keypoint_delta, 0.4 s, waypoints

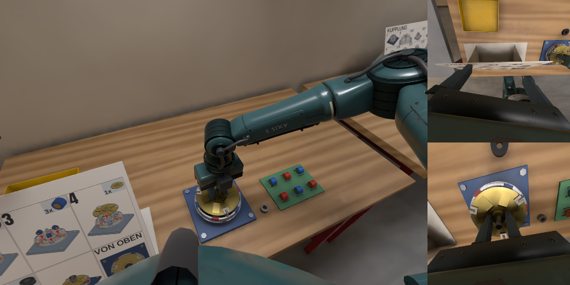R 12 487 292, 0 100 1, 92 0 39, 28. L -361 183 183, 1 100 0, 99 -1 15, 110. Base. Head -8 45. Camera 565, 0 71 70, 100 0 0

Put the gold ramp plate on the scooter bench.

R500485500526500511475500489 L500500500 B500500500
